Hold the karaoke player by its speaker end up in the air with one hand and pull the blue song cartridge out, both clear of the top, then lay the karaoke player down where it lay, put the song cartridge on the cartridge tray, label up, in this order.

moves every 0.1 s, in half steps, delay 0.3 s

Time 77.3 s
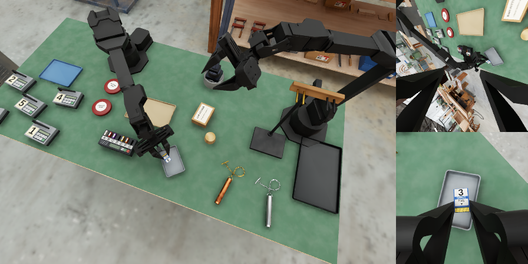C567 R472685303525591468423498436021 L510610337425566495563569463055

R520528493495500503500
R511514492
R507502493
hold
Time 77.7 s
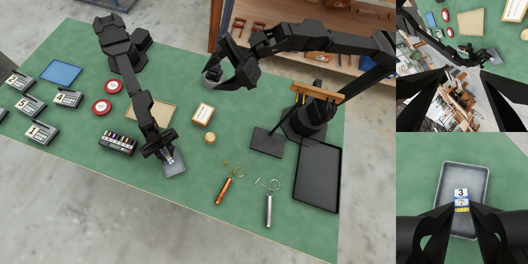C567 R475694303521592467422495437021 L510610337425566495563569463055

hold
hold
hold
hold
R506492498499500498510
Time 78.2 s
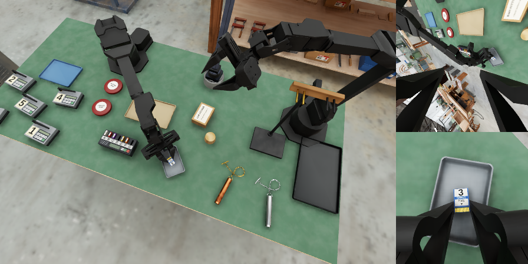C567 R475695303520592466422494438021 L510610337425566495563569463055

R506492498499500498505
R506490498499500498509
R506482501
R502468503
R499444508
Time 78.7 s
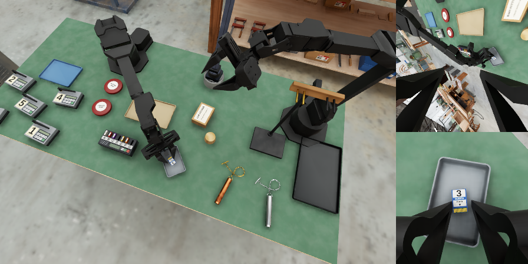C567 R475695303520592466422494438035 L510610337425566495563569463055

R493416515496500498505
R490378520492502496500
R488342521485502493510
R482322530481502491500
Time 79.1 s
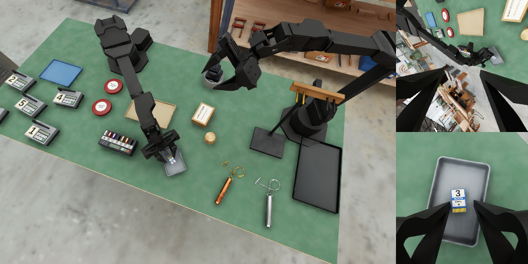C567 R474694305519593469422495437041 L510610337425566495563569463055

R478320538477502489511
R476342539479502491500
R479372532481502491500
R485412520
